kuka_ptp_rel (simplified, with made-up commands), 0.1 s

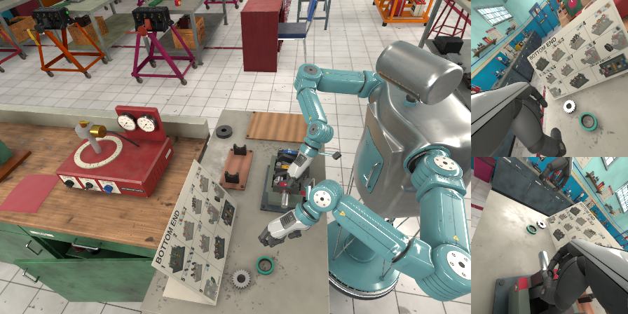R joints 109 4 -100 105 62 -63 73, 429 116 131, 1 0 -100, 78 62 0, 5, tips 14 32 107, 19 61 109, 7 43 68. L joints 103 74 -81 114 66 -82 58, 507 385 203, 0 0 -100, -95 -31 0, 31, tips 16 -15 108, 16 -79 109, 6 -44 74. Torso joints 288. Base. Camera 561 781 938, 9 -71 -70, -100 -6 -7

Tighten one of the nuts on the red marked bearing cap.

R: PTP_REL {A1 0.06, A2 -1.48, A3 -0.02, A4 -0.37, A5 -0.44, A6 -3.49, A7 5.55}
R: GRIP(0.0)
L: GRIP(31.0)
